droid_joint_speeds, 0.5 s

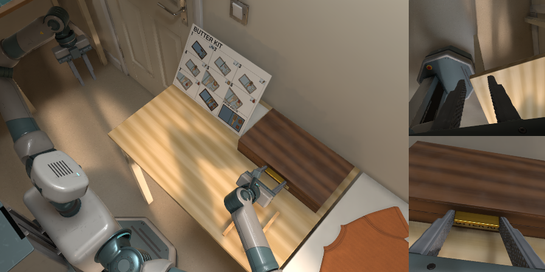R joints 103 68 -97 132 -135 69 -107, 649 -338 64, 82 1 -57, 1 -100 0, 80. L joints 152 73 -115 107 -49 110 -57, 397 424 211, -4 -25 -97, 99 -17 0, 40. Torso joints 452. Base. Camera 98 -557 1259, 36 38 -85, 71 -71 -2

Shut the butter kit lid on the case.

[-0.01, 0.01, 0.00, 0.00, -0.02, -0.01, 0.00, 0.22, 0.00, 0.00, 0.00, 0.00, 0.00, 0.00, 0.00, 0.69, 0.000, 0.000, 0.000, 0.000]
